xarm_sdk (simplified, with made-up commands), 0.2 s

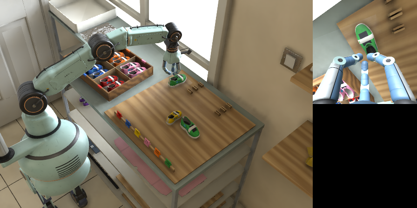R -198 -686 905, 1 -6 -100, -57 82 -5, 12, tips 0 -14 146, 12 7 146, -12 7 147. Base. Camera -1265 309 2144, 54 -45 -71, -63 -77 1
arm.set_servo_cartesian([-197.5, -685.5, 905.0, -176.9, -1.7, -145.4])
arm.set_gripper_position(73)
arm.move_thumb(0.0, -14.0, 146.1)
arm.move_index(12.3, 7.3, 146.5)
arm.move_middle(-12.3, 6.8, 146.6)
base.move(0.0, 0.0, 0.0)

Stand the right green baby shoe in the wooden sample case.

arm.set_servo_cartesian([-198.8, -687.0, 885.0, -176.8, -1.7, -145.4])
arm.set_gripper_position(75)
arm.move_thumb(0.0, -14.3, 146.2)
arm.move_index(12.2, 7.3, 146.4)
arm.move_middle(-12.2, 6.6, 146.6)
base.move(-0.1, 0.0, 0.0)
